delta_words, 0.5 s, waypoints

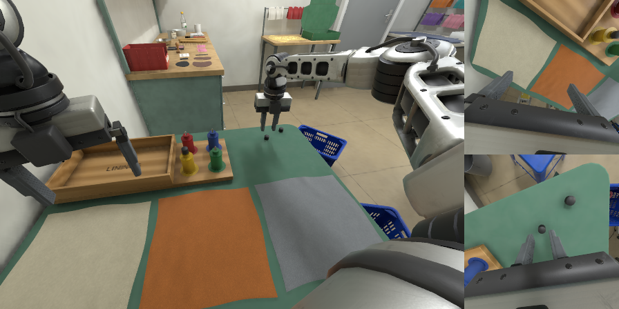R 132 354 543, 0 100 0, 100 0 6, 30. L -216 214 175, 0 100 0, 88 0 47, 110. Base. Head -28 42. Camera 409, 0 67 74, 100 0 0

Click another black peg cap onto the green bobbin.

R down 39 tipaway 0 L right 0 B500500500 E501501
